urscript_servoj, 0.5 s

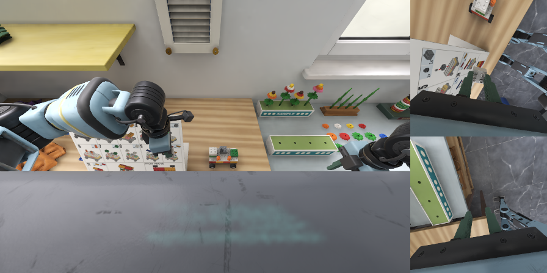R joints 108 100 -110 133 -101 79 -56, 262 -437 172, 0 1 -100, -100 -1 0, 30. L joints 85 36 -77 129 -101 101 11, 328 124 213, 0 1 -100, -98 -19 0, 25. Torso joints 494. Base. Head 0 57. Camera 115 0 625, 54 0 -84, 0 -100 0
servoj([1.8774, 1.7386, -1.9171, 2.3200, -1.7616, 1.3788, -0.9792]) # right
rq_move(185) # right
servoj([1.4799, 0.6357, -1.3514, 2.2449, -1.7577, 1.7550, 0.1834]) # left
rq_move(198) # left
set_torso([0.494])
set_base([0.000, 0.000, 0.0000])
set_head([0.0007, 0.9943])

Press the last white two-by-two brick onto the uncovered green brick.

servoj([1.8776, 1.7391, -1.9175, 2.3200, -1.7613, 1.3779, -0.9798]) # right
servoj([1.5698, 0.2058, -1.4648, 1.8596, -1.7777, 1.6870, 0.1620]) # left
rq_move(232) # left
set_base([0.000, 0.000, 0.0001])
set_head([0.0021, 0.9922])
